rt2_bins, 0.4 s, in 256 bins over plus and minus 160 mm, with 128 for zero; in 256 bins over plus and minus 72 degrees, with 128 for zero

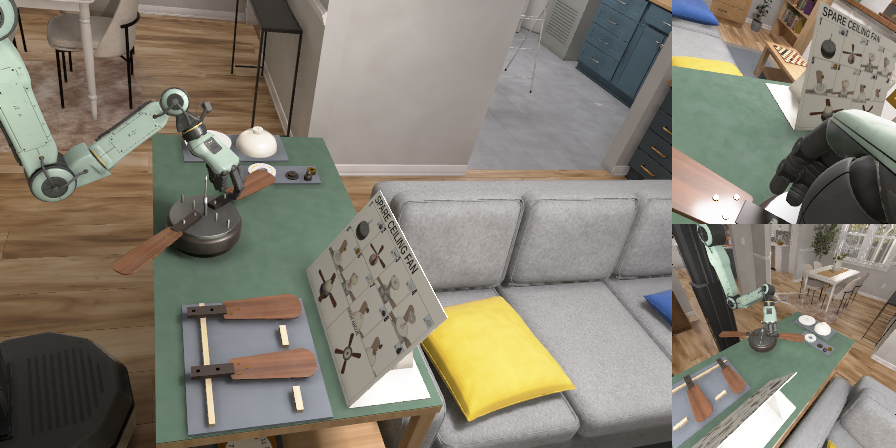R 568 -35 126, 13 3 -99, 56 -83 5, 33, tips 19 30 148, 30 82 150, 8 82 149, -14 51 70. Base. Camera 172 -1248 1014, 43 68 -60, 89 -42 16

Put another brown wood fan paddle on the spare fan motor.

0 151 80 161 122 117 124 162 129 128 129 129 128 128 128 128 129 128 128 132 128 128 128
